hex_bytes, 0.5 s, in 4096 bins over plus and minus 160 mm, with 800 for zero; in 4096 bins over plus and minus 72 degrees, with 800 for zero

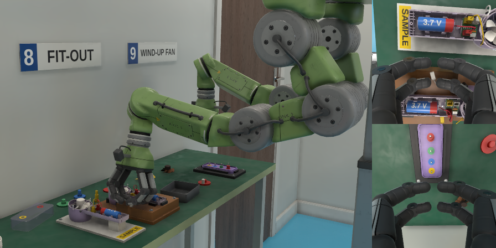R 70 353 1539, 0 100 0, -51 0 -86, 9, tips 18 -12 130, 18 13 130, -18 12 130, -18 -12 131. L -136 417 1092, -14 96 -24, -87 0 49, 8, tips 18 12 131, 18 -12 130, -18 -12 131, -18 12 130. Base. Camera 1255, 0 19 98, 100 -2 0

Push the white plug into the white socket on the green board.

800800800800800800ED58008008008008008008008008008008008008088077C07E897D839ED7800800800800800800800800800800800800800800800
